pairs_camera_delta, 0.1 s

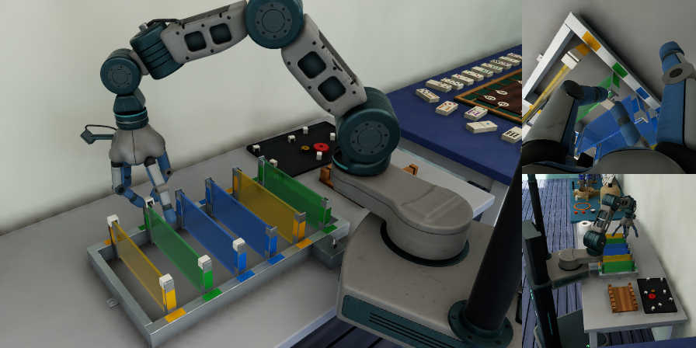R -233 48 970, 5 89 46, 77 -32 54, 12, tips 0 -15 156, 98 0 156, 0 16 157, -97 0 156. Base. Camera 692, 2 -84 -54

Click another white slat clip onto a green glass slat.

position x=-1 y=+0 z=+2 rotation rx=+0.0 ry=+0.4 rz=+0.3 grip=-12 thumb thumb_x=+0 thumb_y=+19 thumb_z=-11 index index_x=+0 index_y=+0 index_z=+0 middle middle_x=+0 middle_y=-31 middle_z=-21 ring ring_x=-1 ring_y=+0 ring_z=+0 | base forward=+0 left=+0 turn_left=+0.0
